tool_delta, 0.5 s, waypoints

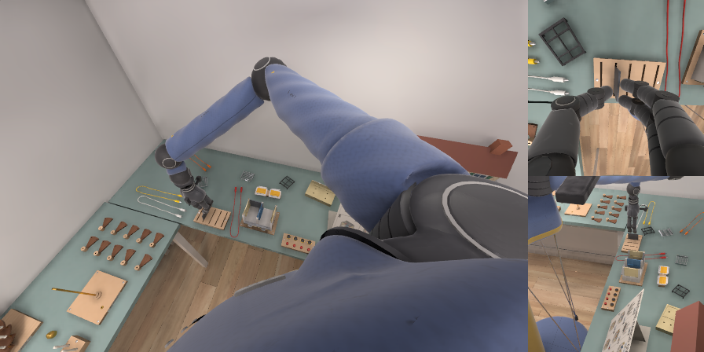R -307 839 445, 6 100 0, 96 -5 -27, 10, tips 0 -17 177, 15 16 179, -15 16 178. Base. Camera 937, 0 79 61, 100 0 0

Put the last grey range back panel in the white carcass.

R499507499518498500501t500500500i500500500m500500500
